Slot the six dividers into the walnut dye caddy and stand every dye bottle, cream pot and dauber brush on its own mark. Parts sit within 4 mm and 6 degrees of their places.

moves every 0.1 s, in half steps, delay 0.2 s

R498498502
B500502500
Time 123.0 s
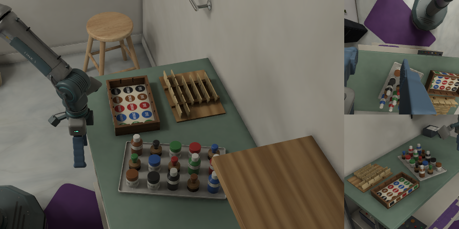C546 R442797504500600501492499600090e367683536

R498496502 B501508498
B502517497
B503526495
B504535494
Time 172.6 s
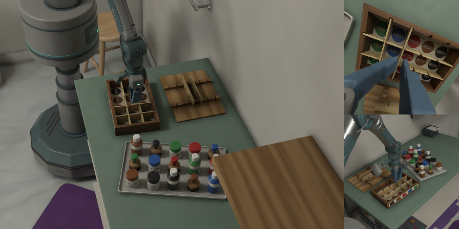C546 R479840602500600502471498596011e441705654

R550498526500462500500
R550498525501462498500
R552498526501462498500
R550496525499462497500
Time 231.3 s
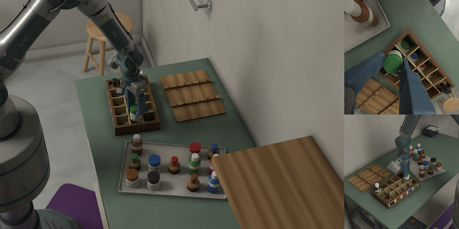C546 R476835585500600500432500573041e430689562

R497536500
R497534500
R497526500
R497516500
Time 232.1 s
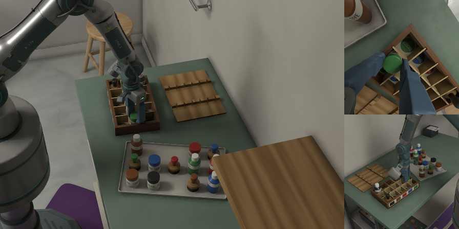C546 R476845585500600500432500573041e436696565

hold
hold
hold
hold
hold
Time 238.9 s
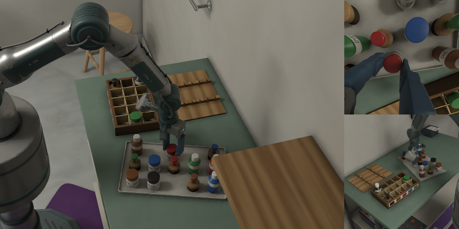C546 R511846544501600500415501553041e450707539

R485448521
R471450541
R457454567
R446458583
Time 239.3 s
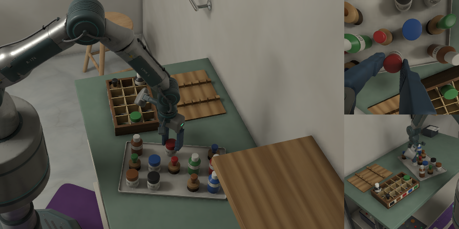C546 R509839547501600500415501553041e448702539

R439460595
R437460596
R437460595
R437464595
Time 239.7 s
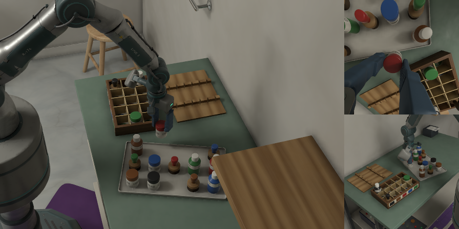C546 R498831563501600500415501553041e440694548

R438474597
R435486601501500502500
R435494601
R435500601
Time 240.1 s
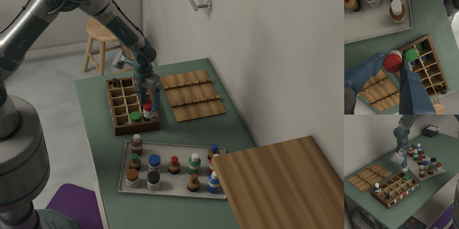C546 R486825582501600500415501553041e430688557

R439510595
R444520584
R459528563
R471530541
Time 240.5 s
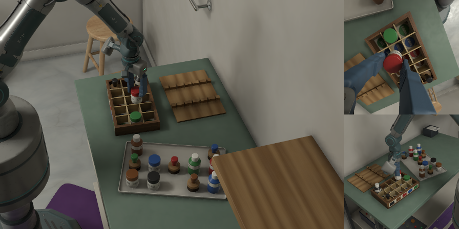C546 R474827602500600499415501553041e424687568

R485520518
R494506506
hold
hold
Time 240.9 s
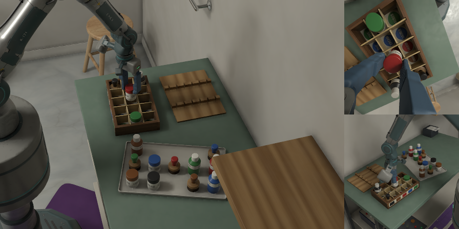C546 R469832610500600500415500553041e423690575

hold
hold
R501498497
hold
R501498497
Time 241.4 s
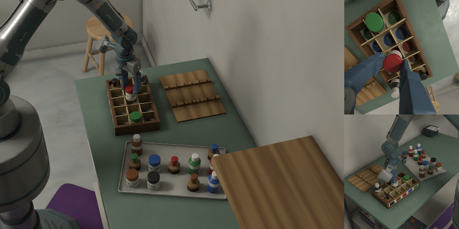C546 R469832610500600500415500553041e423691575

hold
hold
R499504498
R500510496
R500514496
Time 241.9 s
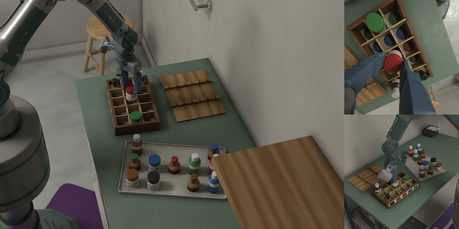C546 R469832610500600500415500553041e424691575

R501516497
R499526498500500500500
R497534499
R497538499
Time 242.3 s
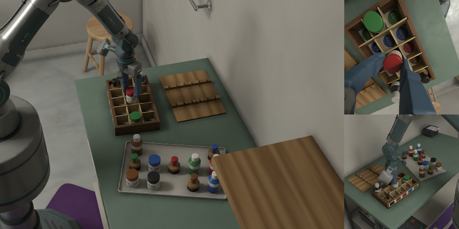C546 R469836609500600500415500553041e425692576

R497534499
R499526498
R499516498
hold
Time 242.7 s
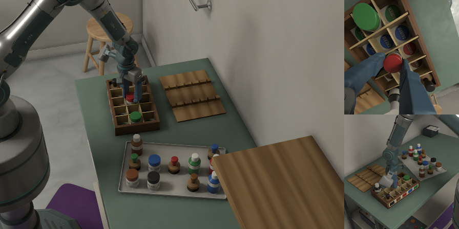C546 R469843609500600500415500553041e428697578

hold
hold
R497498499500500500511
hold
hold
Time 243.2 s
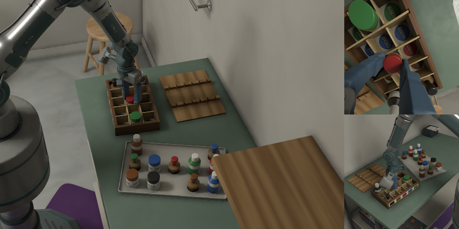C546 R469845609500600500415500553041e430699579

R499498498
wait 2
R497492499
R497484499
R497466499
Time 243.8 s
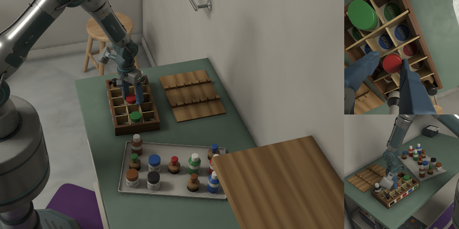C546 R469845609500600500415500553052e430699579

R500452493
R505450473500502500500
R510458451500504500500
R519470424500506500500
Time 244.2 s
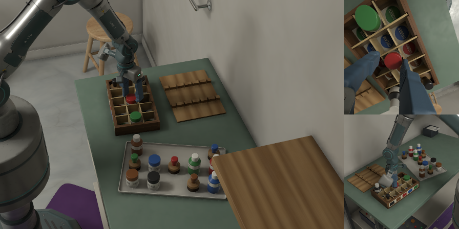C546 R469840609500600500415500553052e427695577

R524480404500508500500
R527484391500508500500
R527482387500508500500
R528482387498508501500
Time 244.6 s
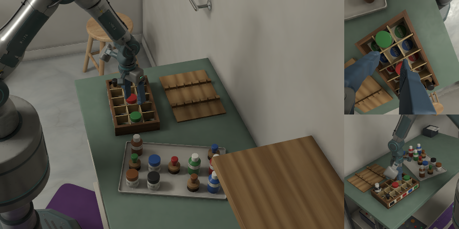C546 R473833596500600500417500556052e427689568

R527482387498510501500
R526482388497510500500
R526482388499510498500
R527486388499508498500
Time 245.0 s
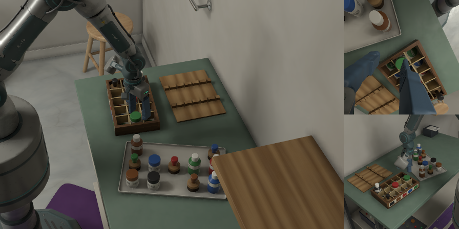C546 R479830573499600501421499561052e430686555

R528492388497508500500
R528498389497508500500
R528506390497510500500
R526516389499510499500
